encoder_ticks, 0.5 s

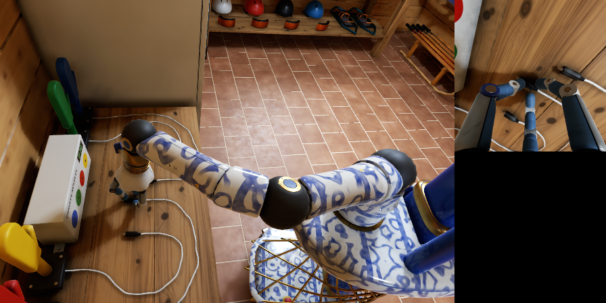R joints -36 77 -77 68 -99 -76 -44, 691 47 884, 18 5 -98, -96 -23 -18, 22, tips 0 -18 146, 16 9 147, -17 9 147. Torso joints 531. Base. Camera 486 431 1608, -5 -63 -77, -99 -8 13
1641,2926,1168,2818,920,1182,1543,22,0,-18,146,16,9,147,-17,9,147,531,0,0,2048

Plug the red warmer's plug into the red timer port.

1631,2930,1178,2844,946,1222,1520,22,0,-19,147,16,10,147,-17,9,147,531,0,0,2048
